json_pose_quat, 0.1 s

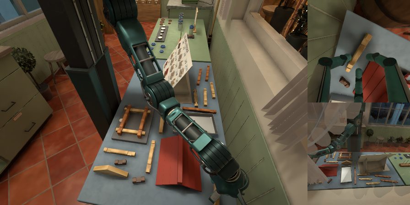R 495 -412 58, 0 0 -100, -99 13 0, 43, tips 0 -30 152, 26 15 153, -26 15 152. Base. Camera 309 -601 666, -14 69 -71, 99 17 -3
{"arm": {"position": [0.495, -0.412, 0.058], "rotation": [0.001, 0.661, -0.750, 0.002], "gripper": 0.043, "thumb": [0.000, -0.030, 0.152], "index": [0.026, 0.015, 0.153], "middle": [-0.026, 0.015, 0.152]}, "base": [0.000, 0.000, 0.000]}

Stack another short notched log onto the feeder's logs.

{"arm": {"position": [0.495, -0.410, 0.048], "gripper": 0.041, "thumb": [0.000, -0.029, 0.152], "index": [0.024, 0.014, 0.152], "middle": [-0.025, 0.014, 0.152]}}
